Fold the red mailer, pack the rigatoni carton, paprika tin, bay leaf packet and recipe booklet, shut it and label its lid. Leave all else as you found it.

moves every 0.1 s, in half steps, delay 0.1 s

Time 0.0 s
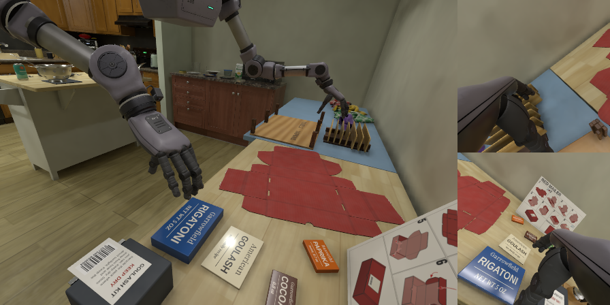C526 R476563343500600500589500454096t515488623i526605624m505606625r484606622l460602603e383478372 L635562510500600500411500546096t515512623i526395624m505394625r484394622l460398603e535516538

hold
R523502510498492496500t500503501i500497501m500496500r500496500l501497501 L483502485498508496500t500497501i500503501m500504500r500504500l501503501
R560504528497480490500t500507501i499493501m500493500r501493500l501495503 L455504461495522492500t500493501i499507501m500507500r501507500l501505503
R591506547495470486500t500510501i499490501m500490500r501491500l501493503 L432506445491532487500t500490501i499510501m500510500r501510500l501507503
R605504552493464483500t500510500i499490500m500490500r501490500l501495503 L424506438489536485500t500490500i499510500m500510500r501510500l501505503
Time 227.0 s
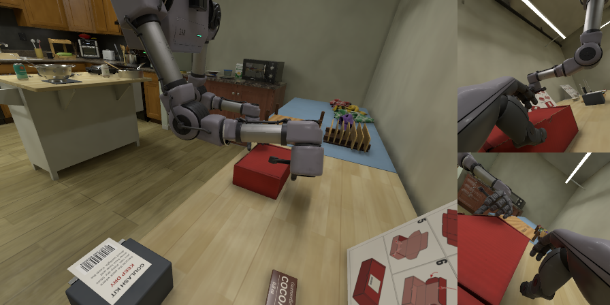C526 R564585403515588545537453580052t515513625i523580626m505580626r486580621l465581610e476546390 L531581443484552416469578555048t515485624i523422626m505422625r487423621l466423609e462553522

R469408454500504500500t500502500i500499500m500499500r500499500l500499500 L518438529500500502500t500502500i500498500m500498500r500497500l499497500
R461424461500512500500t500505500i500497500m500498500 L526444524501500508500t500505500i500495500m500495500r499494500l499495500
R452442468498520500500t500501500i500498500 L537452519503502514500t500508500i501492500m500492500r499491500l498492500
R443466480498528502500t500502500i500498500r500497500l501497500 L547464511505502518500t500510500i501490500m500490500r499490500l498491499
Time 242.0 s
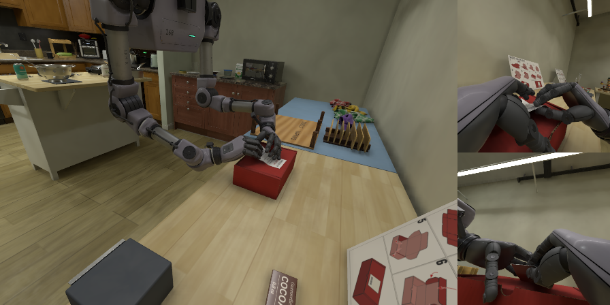C526 R532580423592529526536412469000t515538624i521552625m505553624r489549620l471550610e411553437 L534584426447556436449539577096t518512623i526395625m505394626r484394622l460398603e477554511

Rt500497500i500503500m500503500r500504500l499504500 Lt491497500l500499499
Rt501492500i501509500m500508500r499509501l498508500 Lt491497500
Rt501487500i501513500m500511501r499514501l497512501
Rt501485500i501512500m500511501r499510500l497512500 Lt490496501
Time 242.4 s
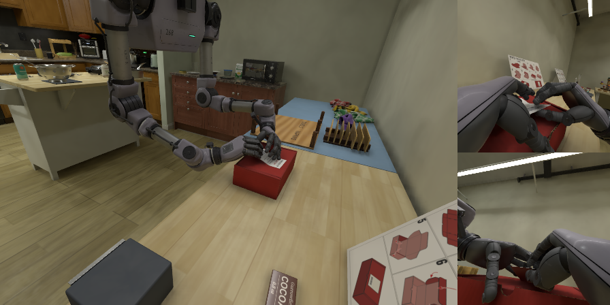C526 R532580422592529526536412469011t514532624i521558625m505558624r488556621l470556610e411553437 L534584426447556436449539577096t517514622i526395625m505394626r484394622l460398603e477554511

Rt501488500r499509500 Lt490495501
Rt502492500l499505499
Rl499503500
Rr500502501 Lt489495501
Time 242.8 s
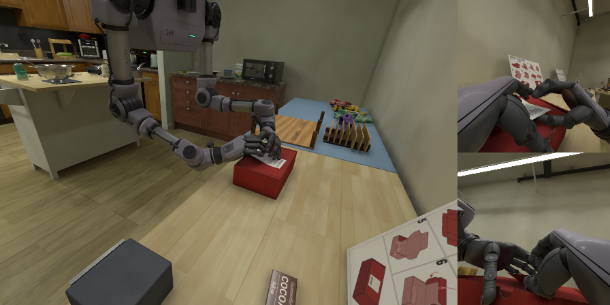C526 R533579422592529526536412469030t515523624i522567625m505567625r488566621l468568610e411553437 L534583426447556436448538576096t517513623i526394624m505394626r484394622l460398603e477554511

Rr500503501l500501500
Rt502495501 Lt489494500
R494504504t502496501 Lt489494501
R483506507r500503501
R471506512 Lt489495500l499498498
R461508515t501497500r500501500
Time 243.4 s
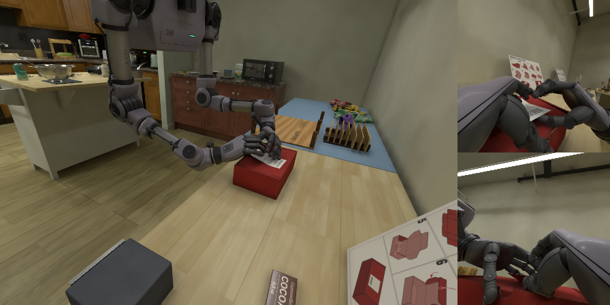C526 R532579422592529526536412469030t515522624i522567625m505567625r487568622l468568609e411553437 L534583426447556436448538576096t516512623i526394624m505394626r484394622l460399603e477554511

R457508513r500499500 Lt488495500
R452502500t499494501 Ll499497498
R453494485r500499500
R461488463498498500500t498495501 Lt489497500
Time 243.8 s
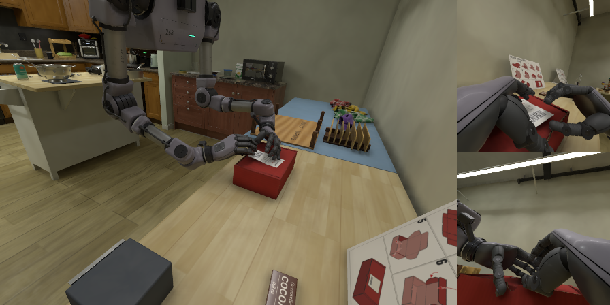C526 R524580424592529526536412469028t517524624i522567625m505567625r487568622l468568609e404551438 L534583426447556436448538576096t515511623i526395624m505394626r484394622l460398603e477554511

R474486450494494498500t499502500
R488484439492492495500t499505499 Lt493498500
R497484434490492495500t500506499 Lt494498500
R499486436490492497500t500504500 Lt495498500
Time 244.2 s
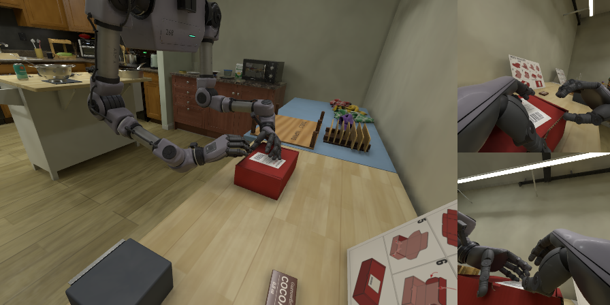C526 R518577415592529528536411473030t515522625i522567625m505567625r487568622l468568609e397551428 L534584426448556436448538576096t512511623i526395624m505394626r484394622l460396602e477554511

R500488444492494497500 Ll500501500
R499492462494496498500 Lt496498500
R501496480 Lt496498500
R500498494 Lt497498500
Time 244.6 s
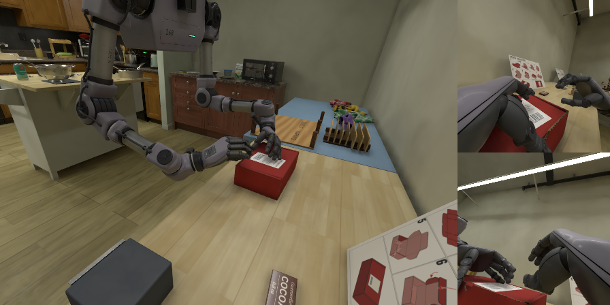C526 R518575404591529531536409480026t515526624i522567625m505567625r487568622l468568609e397551415 L534584426448556436448538576096t512512623i526395624m505394626r484394622l460396602e477554511

hold
Lt497499500
Ll500499499
Lt497500500
Lt498495501i500501500r500501500l500501500
R500510500 L496488502t501495502i500504501m500504500r500504500l501504503
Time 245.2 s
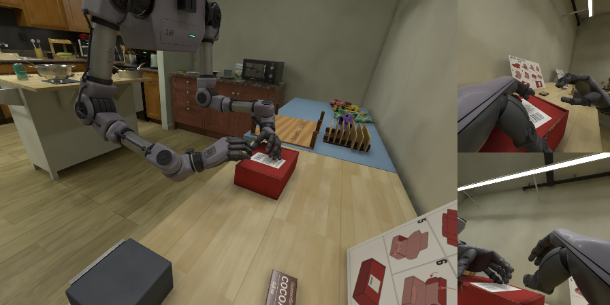C526 R518575403591529531535409481026t515526625i522567625m505567625r487568622l468568609e397551414 L534584426448556436448539576096t513512623i526395625m505394626r484394622l460396602e477554511

R502522498500502500500 L494462502t501490503i500502501m500502500r501506500l501505503
R502524496 L502450494492504493500t501482503i500507502m500505500r500503500
R502516498 L517460483485510483500t501479503i499510503m500505501
R500510498 L528472476480514474500t501507499i500498500m500499500
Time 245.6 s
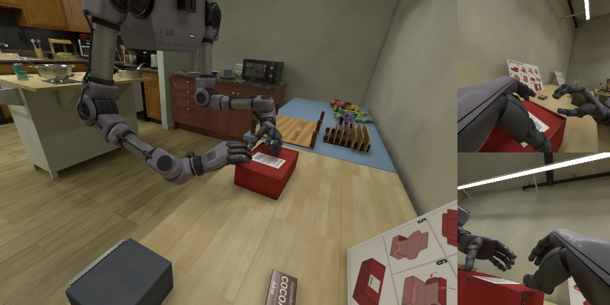C526 R518578403591529530535409480026t515526625i522567625m505567625r487568622l468568609e399552414 L534577426449556435451543576081t515496627i525401626m505398626r484399622l461401605e476554511

R500508500 L530478472478514472500i500495498m500499499
R500506500 L528480472476514472500t500514497i500496498
R500506500 L528480472476516472500m500501500
R500506500 L530480472476516470500
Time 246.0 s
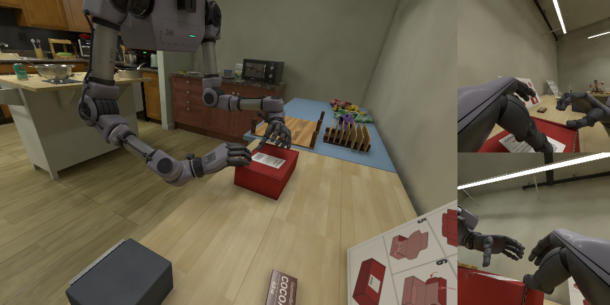C526 R518580403591529530535409480026t515527625i522567625m505567625r487568622l468568609e400552414 L540572420453555431469563572092t515506625i525400625m505398625r484399622l461401605e486553508

R500508500 L532480472478514470500
R500508500t499498500 L530480472478514470500
R500510500 L530480472478514470500
R502508500t498494500 L531502462483510481500
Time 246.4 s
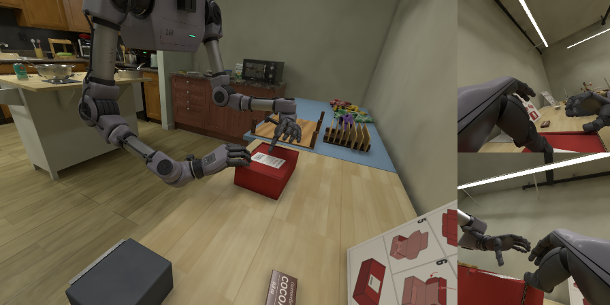C526 R518581403591529530535409480022t516531624i522567625m505567625r487568622l468568609e400552414 L547568414457553427492578562093t515507624i525400625m505399626r484399622l461401605e498549503

Rt498493501 L534532446
Rt497491501 L515544459
Rt497490501 L488536495
Rt497489501 L456526529
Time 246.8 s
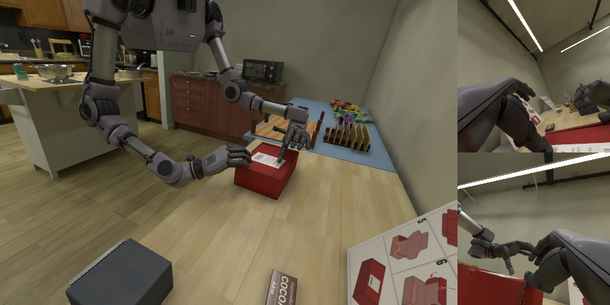C526 R518581402591529530535409480022t516531623i522567625m505567625r487568622l468568609e401552414 L551573405457551426499582557092t515506624i525400625m505399626r484399622l461401605e510542495

Rt497489502 L437516545
Rt498488502 L424512549t501509498
Rt498487502 L424508551t501511498
Rt498486502 L447506536t501513497
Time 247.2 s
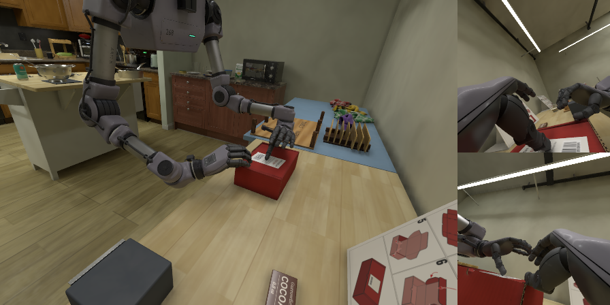C526 R518581402591529530535409480022t515530623i522567625m505567625r487568622l468568609e401552414 L538575414458552426499581558085t515499626i525400625m505399626r484399622l461401605e494551503

Rt498486502 L472506520t500514497
Rt498485502 Lt500515496
Rt498484502 Lt500516496
Lt500517495
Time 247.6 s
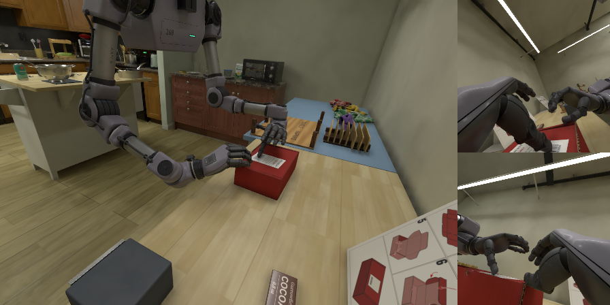C526 R518580402591528530535408480023t515529624i522567625m505567625r487568622l468568609e401552414 L535574416458552426499582558087t515501626i525400625m505399626r484399622l461401605e491552505

R498502504t497484502 L498502504500500500500t500518495
R498502504 L498502504t500518494
Rt498485501 Lt499518494
Lt498516494
Lt497516494
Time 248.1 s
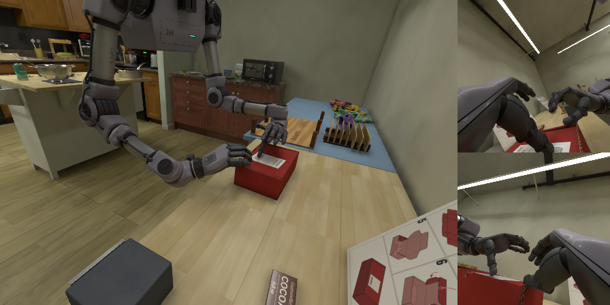C526 R519580402591528530535408480027t515526625i522567625m505567625r487568622l468568609e400552414 L536573416458552425499582557091t517506625i525400625m505399626r484399622l461401605e491552505

R498510504 L496512506t497516494
R498516504 L496518506504498502500
R498518504 L487522509t496516494
R498518504 L473522518
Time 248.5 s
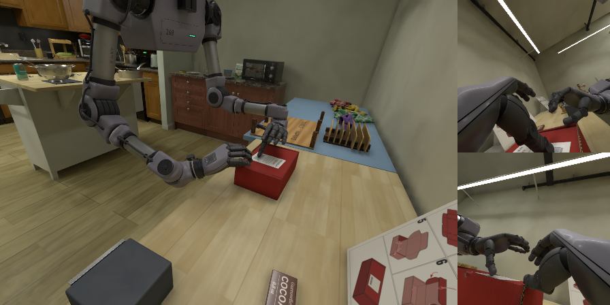C526 R519580402591528530535408480024t516528624i522567625m505567625r487568622l468568609e401552414 L536574416458552426498581558091t517505625i525400625m505399626r484399622l461401605e490552505

R500516506 L475510514t496517495
Rt496482501 L494492496t500518495
R500514506 L524484468
Rt496479501 L554490442t502514495
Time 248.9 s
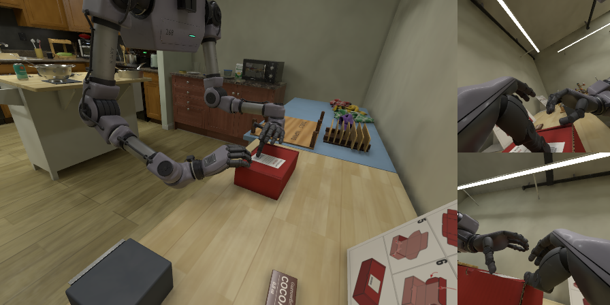C526 R518581402591528530535409480021t516531623i522567625m505567625r487568622l468568609e401552414 L534573415458553426498581559096t514511623i525400625m505399626r484399622l461401605e490551503

Rt497477502 L570500427
Rt497476502 L568512427t498503499
Rt496476502 L540520453t497501500
Rt496475501 L501530490t494500500
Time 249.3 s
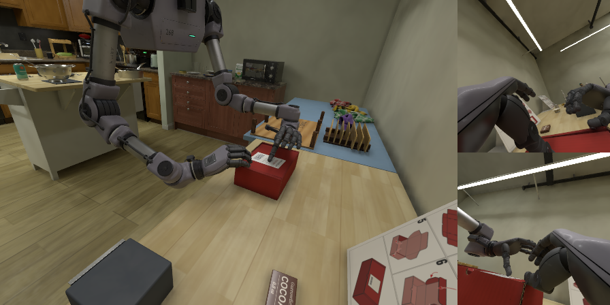C526 R518581402591528530535408480022t516531623i522567625m505567625r487568622l468568609e401552414 L546572403457552426498581558096t519515622i525400625m505399626r484399622l461401605e504545494

Rt495475501 L464532523t492502499
Rt495474501 L437528540t491504498
R500514506500500500500 L420522546t495511497
Rt495473501 L418518550t500516496
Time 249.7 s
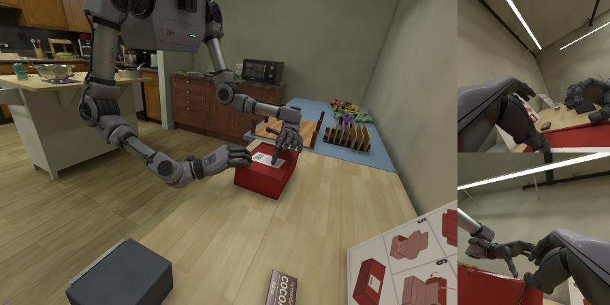C526 R519581402591529531535409480023t516529624i522567625m505567625r487568622l468568609e401552414 L543574404459553426499581559084t512499626i525400625m505399626r484399622l461401605e500546495

L430506547t501520495
Rt494473501 L453490533t503522494
Rt494472501 L495482518t503523494
R500516504 L550486504t503518495
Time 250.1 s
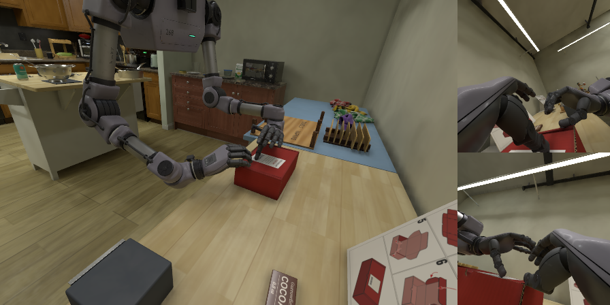C526 R518580402591528531535408480024t516529624i522567625m505567625r487568622l468568609e401552414 L531574411459553426499581559089t512504625i525400625m505399626r484399622l461401605e486552501

Rt495471500 L592494497t502510497
L611500494t500505498
Rt495471500 L599510495t498501499
L574524499t496500500
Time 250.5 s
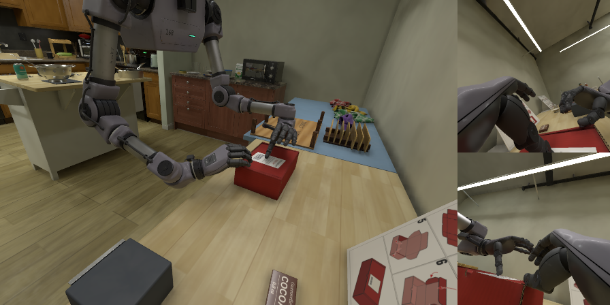C526 R518580402591528531535408480024t515528624i522567625m505567625r487568622l468568609e401552414 L545572410458552426498581558096t518516622i525400625m505399626r484399622l461401605e501548500

Rt494470499 L527530510t495500500
L478528528t492503498
L443522542t490508497
L424518549t493513496
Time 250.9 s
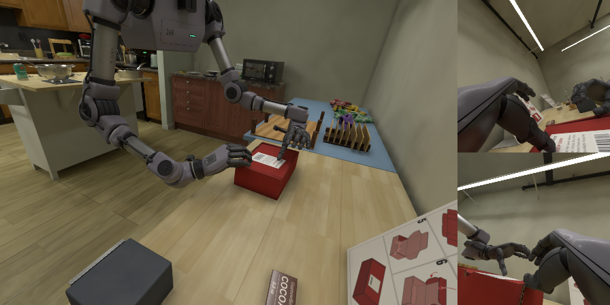C526 R519580402591528531535409480025t516528624i522567625m505567625r487568622l468568609e401552414 L553574412458553426498581559086t518501626i525400625m505399626r484399622l461401605e510544500

Rt493469500 L420514552t497518496
L422514554t499521495
L437514545t501522494
Rt493469499 L462514527t503524493
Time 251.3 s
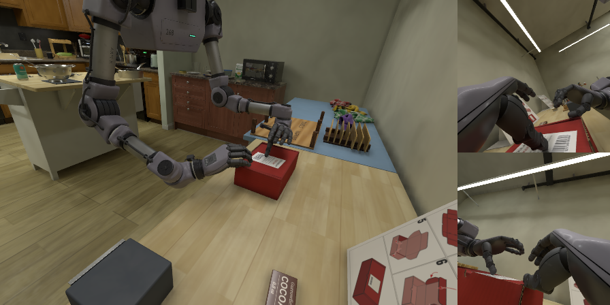C526 R519580402591528531535409480026t516527624i522567625m505567625r487568622l468568609e401552414 L538575421459553425499581558083t510497626i525400625m505399626r484399622l461401605e491552511

Rt493469499 Lt504525493
Lt505526493
Lt505525493
Rt492470499 L483514507t505526492
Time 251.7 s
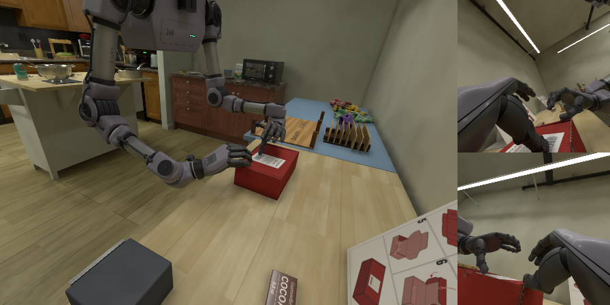C526 R519580402591528531535409480025t516527624i522567625m505567625r487568622l468568609e401552414 L536575422459552425499582558085t512500625i525400625m505399626r484399622l461401605e490553511

L472514500t505526492
L465514487t505526492
Rt492470499 L462516469
Rt493471500 L461518457
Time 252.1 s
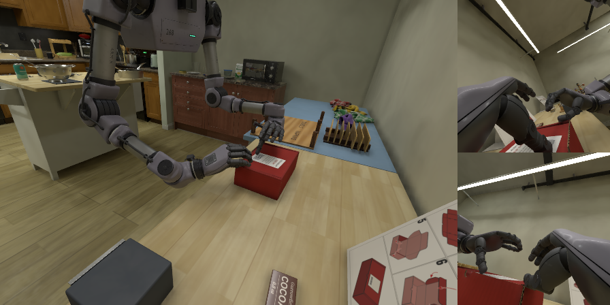C526 R519580402591528531535409480025t515528624i522567625m505567625r487568622l468568609e401552414 L534574421459553426499581558089t516504625i525400625m505399626r484399622l461401605e488553510

L461520451
L467520459t496520492
L476520478
Rt494472499 Lt494517493
